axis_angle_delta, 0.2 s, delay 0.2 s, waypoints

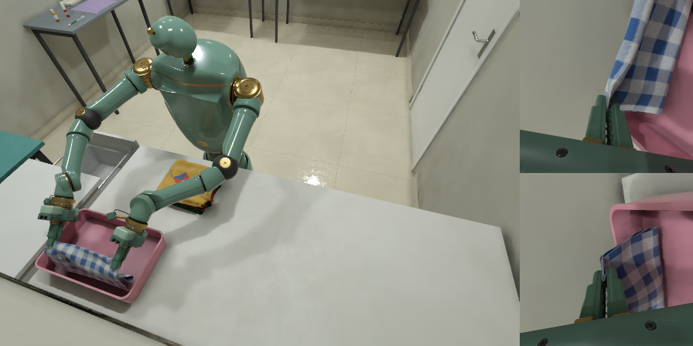R 812 -190 133, 87 21 -45, -45 -2 -89, 4. L 795 70 135, 89 -8 -45, -46 -3 -89, 4. Base. Camera 895 631 964, -57 -26 -78, -37 93 -3

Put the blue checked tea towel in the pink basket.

right position: -1.8 -0.1 -1.9; rotation: -0.11 0.99 0.00 8.9; gripper: 0.0
left position: -1.8 -0.1 -1.8; rotation: -0.06 1.00 0.00 8.7; gripper: 0.0
base: 0.0 0.0 0.0
